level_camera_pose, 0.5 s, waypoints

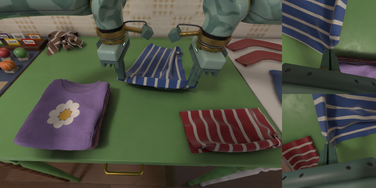R 156 283 289, -4 100 2, 4 -2 100, 2. L -62 282 319, 5 100 3, -20 4 -98, 2. Base. Head 0 50. Camera 1159, 0 77 64, 100 0 0
R539571322496600502504498600002 L484570330505600503480504402002 B500500500 E500500

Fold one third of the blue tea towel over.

R539547332493599509502491600000 L484547336508599510489511401000
